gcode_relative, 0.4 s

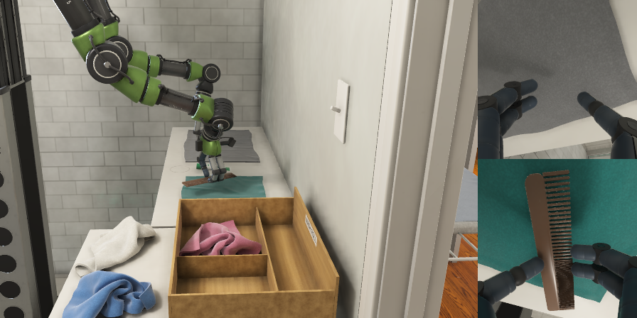R 508 -54 44, 0 0 -100, 46 -89 0, 29, tips 0 -23 129, 12 23 131, -12 22 131. L 499 333 75, 13 20 -97, -56 -80 -24, 49, tips 0 34 145, 12 -33 146, -12 -33 146. Base. Camera 494 -1484 602, 7 94 -32, 100 -7 1

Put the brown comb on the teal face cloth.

T1 G91 G1 X23.4 Y10.2 Z-5.7 A0.1 B0.1 C-12.6 S13.9
T2 G91 G1 X4.2 Y-68.3 Z-7.7 A-4.2 B2.7 C13.6 S49.7
